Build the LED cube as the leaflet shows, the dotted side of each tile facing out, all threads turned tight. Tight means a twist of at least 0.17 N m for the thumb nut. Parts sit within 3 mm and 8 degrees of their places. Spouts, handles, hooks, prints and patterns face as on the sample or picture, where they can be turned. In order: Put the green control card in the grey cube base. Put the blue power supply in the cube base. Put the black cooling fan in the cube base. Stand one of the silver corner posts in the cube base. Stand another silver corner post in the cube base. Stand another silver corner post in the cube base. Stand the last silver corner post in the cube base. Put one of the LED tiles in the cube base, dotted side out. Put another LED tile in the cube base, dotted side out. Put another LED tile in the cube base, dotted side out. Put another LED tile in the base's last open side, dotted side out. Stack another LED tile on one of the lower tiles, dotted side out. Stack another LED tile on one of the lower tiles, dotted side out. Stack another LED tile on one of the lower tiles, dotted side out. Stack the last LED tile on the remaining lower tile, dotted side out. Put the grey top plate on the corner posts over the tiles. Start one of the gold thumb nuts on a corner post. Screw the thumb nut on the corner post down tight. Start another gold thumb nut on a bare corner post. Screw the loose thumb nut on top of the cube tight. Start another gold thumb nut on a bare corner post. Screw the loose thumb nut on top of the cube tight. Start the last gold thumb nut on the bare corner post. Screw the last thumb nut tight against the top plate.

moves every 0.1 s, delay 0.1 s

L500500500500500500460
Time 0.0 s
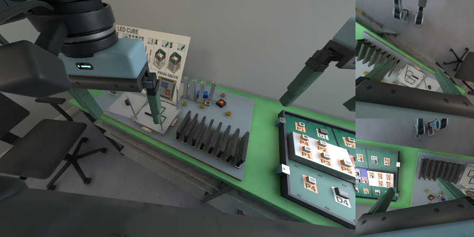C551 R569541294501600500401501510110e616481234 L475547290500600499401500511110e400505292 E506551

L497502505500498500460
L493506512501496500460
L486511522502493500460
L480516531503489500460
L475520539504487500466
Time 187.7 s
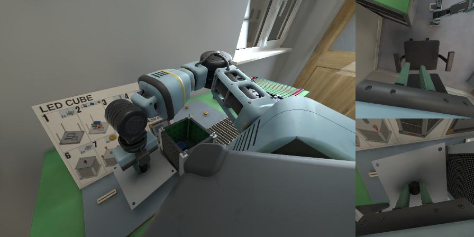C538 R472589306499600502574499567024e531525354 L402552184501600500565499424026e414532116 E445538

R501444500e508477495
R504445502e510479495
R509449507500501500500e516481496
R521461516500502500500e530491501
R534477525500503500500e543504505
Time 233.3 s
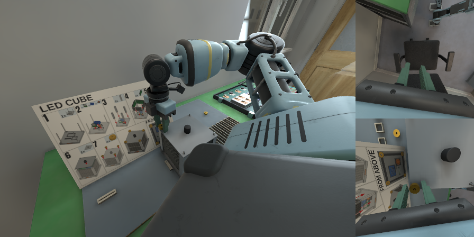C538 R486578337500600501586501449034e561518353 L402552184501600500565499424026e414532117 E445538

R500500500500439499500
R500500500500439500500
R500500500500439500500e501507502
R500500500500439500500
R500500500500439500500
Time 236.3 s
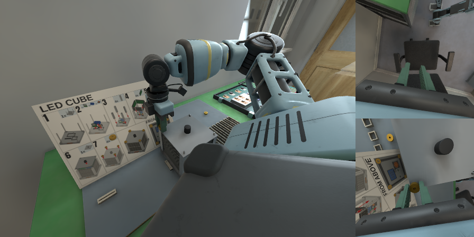C538 R486578337500600501539501408024e560516352 L402552184501600500565499424026e414532117 E445538

R501500500500558500500e501497499
R501500500500550500500
R501500500500538500500
R501500500500521500500
R501500500500508500500
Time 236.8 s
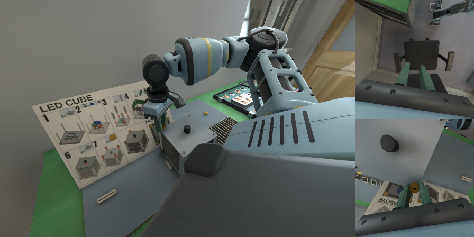C538 R486578337500600501455501411024e560514351 L402552184501600500565499424026e414532117 E445538

hold
hold
R501500500500514500500
R501500500500530500500
R501500500500544500500
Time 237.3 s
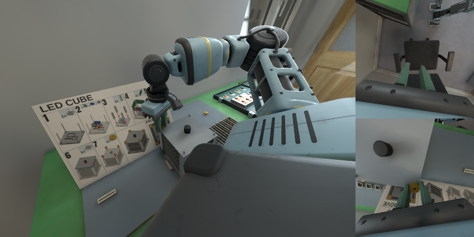C538 R486578337500600501440501420024e560513351 L402552184501600500565499424026e414532117 E445538

R501500500500553500500e501496498
R501500500500558501500
R501500500500559501500
R501500500500559500500
R500500500500557500500e499492497
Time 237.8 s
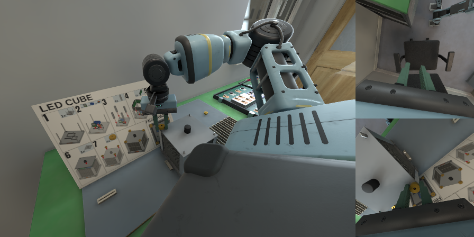C538 R486578337500600501400500508024e560508349 L402551184501600500565499424026e414532117 E445538

R500500500500549500500
R500500500500539500500
R500500500500522500500
R500500500500508500500
hold
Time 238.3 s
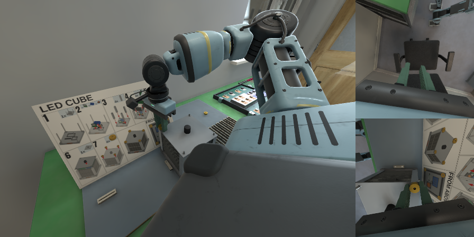C538 R486578337500600501427500568024e559506348 L402552184501600500565499424026e414532117 E445538

hold
R500500500500512500500
R500500500500525501500
R500500500500531501500
R500500500500529500500
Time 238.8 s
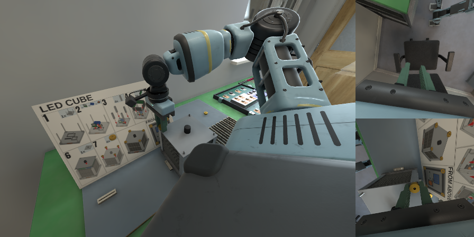C538 R486578337500600501446499584024e559504347 L402552184501600500565499424026e414532117 E445538

R500500500501518500500
hold
R500500500500501500500
hold
hold
R500500500500500500510
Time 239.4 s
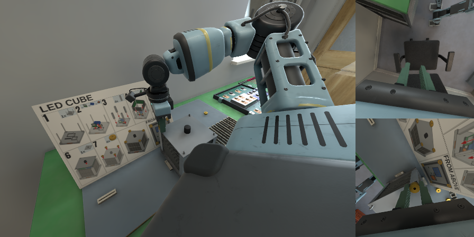C538 R486578337500600501465499594024e559503346 L402552184501600500565499424026e414532117 E445538

hold
hold
hold
R500500500500498500500
R500500500500485500500
R500500500500468500500
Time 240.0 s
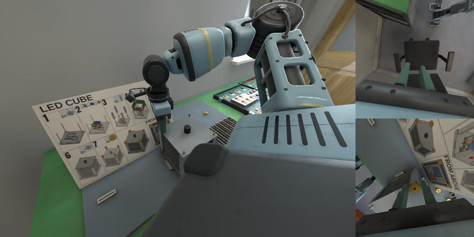C538 R486578337500600501464499593034e559503346 L402552184501600500565499424026e414532116 E445538

R500500500500453500500
R500500500500444500500e502513506
R500500500500441500500
R500500500501440499500
R500500500501439499500
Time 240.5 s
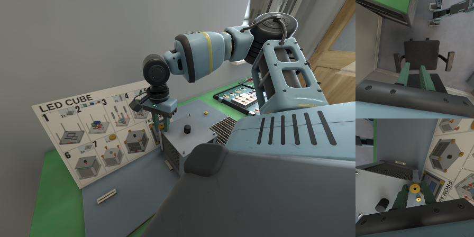C538 R486578337500600501406500535034e560508348 L402551184501600500565499424026e414532117 E445538

R500500500500439499500
R500500500499439500500e502512505
R500500500500439500500
R501501501500439500500
R500500500500440499500
